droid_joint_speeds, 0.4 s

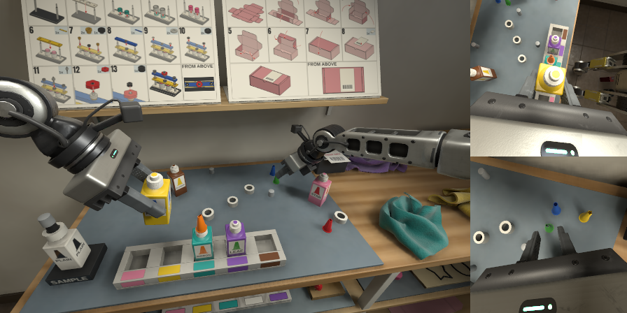R joints 92 45 -108 76 -83 40 -1, 625 -241 65, 48 29 -83, 51 -86 0, 35. L joints 122 53 -112 119 -60 53 -33, 392 89 211, 10 -54 -83, -99 -1 -11, 41. Torso joints 416. Base. Camera 129 -12 451, 84 -11 -53, -13 -99 0

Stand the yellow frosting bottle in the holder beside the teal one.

[0.00, 0.00, 0.00, 0.00, 0.00, 0.00, 0.00, 0.68, -0.42, -0.07, -0.34, 0.04, -0.50, -0.51, -0.03, 0.65, 0.000, 0.000, 0.000, 0.000]
